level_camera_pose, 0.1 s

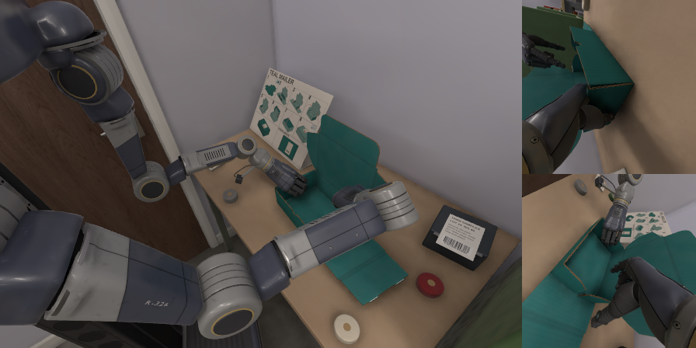R 171 533 393, 26 95 14, -42 -2 91, 70, tips 15 -11 123, 15 103 124, 6 44 74, -9 40 66, -21 39 60. L 53 625 614, 55 76 35, -49 -5 87, 4, tips 15 -49 123, 21 -68 124, 4 -68 125, -13 -68 122, -27 -68 109. Base. Camera 649, -8 66 74, 99 12 0
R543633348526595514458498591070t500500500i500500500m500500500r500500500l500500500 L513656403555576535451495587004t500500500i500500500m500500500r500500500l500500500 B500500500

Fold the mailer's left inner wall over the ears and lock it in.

R542632347522596515470492595051t500511502i500485497m500500501r500499500 L511657408558574532457495590000t503478489i500510498m501508497r501505498l500499500
